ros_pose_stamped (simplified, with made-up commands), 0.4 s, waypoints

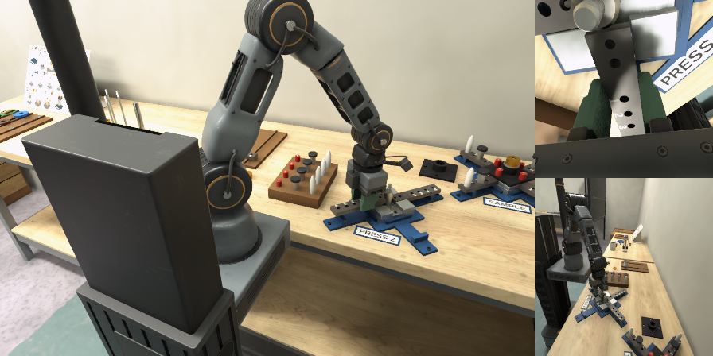R 320 -245 915, 0 0 -100, -69 -72 0, 30. Base. Camera -430 -374 1465, 74 40 -54, 45 -89 -5
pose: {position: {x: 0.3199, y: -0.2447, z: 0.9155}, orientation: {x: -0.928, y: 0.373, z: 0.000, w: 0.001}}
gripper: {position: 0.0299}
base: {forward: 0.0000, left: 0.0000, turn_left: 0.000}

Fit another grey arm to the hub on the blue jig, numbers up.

pose: {position: {x: 0.3204, y: -0.2433, z: 0.9024}, orientation: {x: -0.926, y: 0.377, z: 0.001, w: 0.001}}
gripper: {position: 0.0209}
base: {forward: 0.0001, left: 0.0000, turn_left: 0.000}
